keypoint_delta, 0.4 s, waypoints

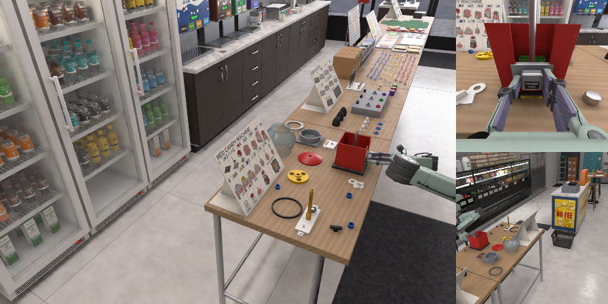R 684 935 1395, -85 21 49, 50 -1 86, 39. Base. Camera 998, -2 53 85, 100 3 0

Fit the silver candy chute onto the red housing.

R500502501506501508495502489 B501500500
